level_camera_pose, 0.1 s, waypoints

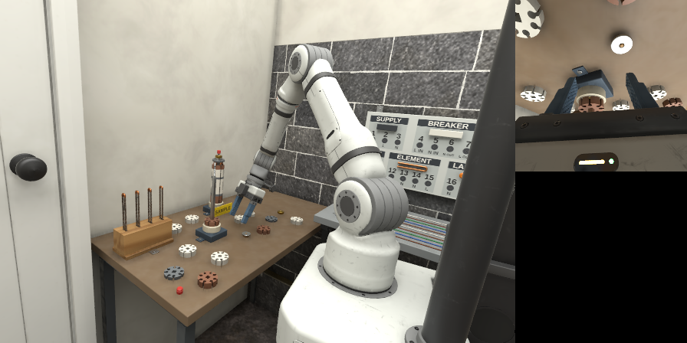R -36 381 916, -35 90 -25, 59 0 -81, 68. Base. Camera 450, 2 23 97, 100 -9 0
R491595479465590475559500419068 B500500500

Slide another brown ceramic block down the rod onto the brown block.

R504598484487598486574500432068 B499500500
